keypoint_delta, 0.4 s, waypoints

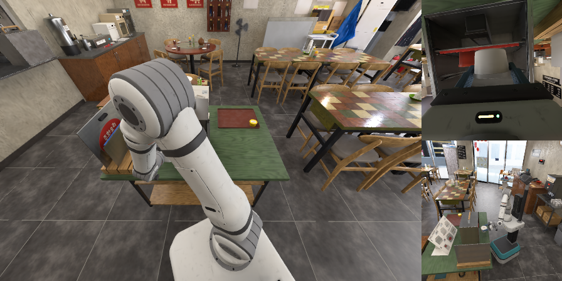R -221 532 488, 7 42 90, -100 0 7, 77. Base. Head -25 45. Camera 713, 0 71 71, 100 0 0

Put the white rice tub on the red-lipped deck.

R497510567491500504501502498 B500500500 E501500
